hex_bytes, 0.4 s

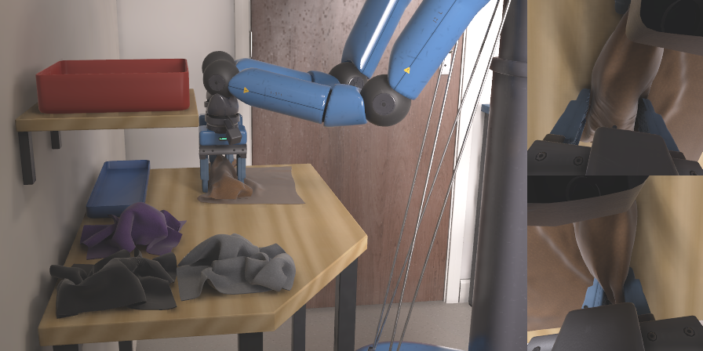R -96 380 1441, 1 100 -9, -99 0 -13, 24. L -86 384 1328, -2 100 9, 99 0 13, 64. Base. Camera 402, 0 27 96, 100 0 0

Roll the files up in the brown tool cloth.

800800800800800800C5D7FC82180280080080061E800800800
